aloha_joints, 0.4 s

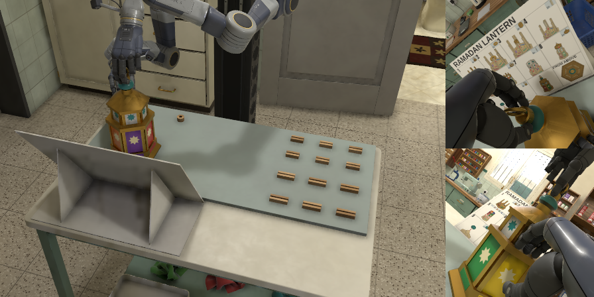R joints 69 5 -60 112 63 -53 -52, 510 -123 969, 59 41 -70, 57 40 72, 50, tips 14 14 124, 21 79 125, 4 80 125, -12 80 122, -27 82 109. L joints -12 93 -63 57 39 -102 67, 585 -82 1112, 0 0 -100, -98 -22 0, 19, tips 15 -28 124, 24 -64 125, 6 -61 125, -10 -40 66, -21 -39 60. Torso joints 570. Base. Camera 1598 583 1813, -73 -27 -63, -35 94 1
[-0.207, 1.617, -1.107, 0.990, 0.689, -1.788, 1.174, 0.20, 0.015, -0.028, 0.124, 0.024, -0.064, 0.125, 0.006, -0.061, 0.125, -0.010, -0.040, 0.066, -0.021, -0.039, 0.060, 1.211, 0.081, -1.040, 1.957, 1.100, -0.917, -0.901, 0.52, 0.014, 0.014, 0.124, 0.021, 0.079, 0.125, 0.004, 0.080, 0.125, -0.012, 0.080, 0.122, -0.027, 0.082, 0.109, 0.570, 0.000, 0.000, 0.000]

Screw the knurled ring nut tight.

[-0.163, 1.613, -1.115, 1.035, 0.741, -1.726, 1.084, 0.01, 0.016, -0.043, 0.120, 0.023, -0.056, 0.123, 0.006, -0.055, 0.122, -0.010, -0.040, 0.061, -0.020, -0.040, 0.055, 1.204, 0.094, -1.044, 1.943, 1.082, -0.922, -0.880, 0.37, 0.015, 0.014, 0.124, 0.021, 0.078, 0.125, 0.005, 0.061, 0.121, -0.012, 0.080, 0.122, -0.027, 0.082, 0.109, 0.569, 0.000, 0.000, 0.000]
